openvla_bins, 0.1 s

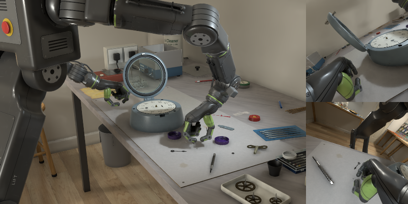R 147 132 1232, 3 99 11, -99 4 -10, 2, tips 17 35 106, 18 59 108, 6 44 74, -9 41 66, -22 39 59. L -129 13 1585, 40 89 22, -86 45 -23, 3, tips 17 -34 107, 18 -60 107, 6 -43 74, -10 -40 66, -21 -39 59. Base. Camera 554, -4 -94 -33

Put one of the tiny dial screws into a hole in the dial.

129 129 127 126 113 123 4 128 128 128 128 128 128 128 128 128 128 128 128 128 128 128 128 128 128 128 128 128 8 128 128 128 128 128 128 128 128 128 128 128 128 128 128 128 128 128 128
